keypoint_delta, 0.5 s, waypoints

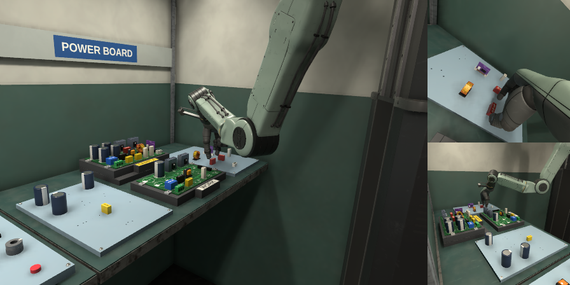R 11 322 1113, 0 100 0, 57 0 82, 23, tips 19 27 148, 20 85 150, 8 52 90, -13 48 80. Camera 370, 1 24 97, 100 -4 0

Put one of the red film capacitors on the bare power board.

R500522500506500510494500492t500508500i500493500m499500500r500500500
